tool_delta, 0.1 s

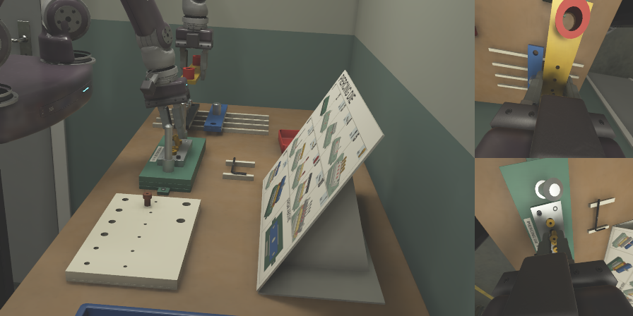R -123 401 1174, 22 98 -2, 97 -22 -6, 16. L -103 319 1435, -1 100 -1, -100 -1 7, 42. Base. Camera 482, 2 36 93, 100 -5 0

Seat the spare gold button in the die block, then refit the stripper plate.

R500500500500500500484 L500500498500500500490
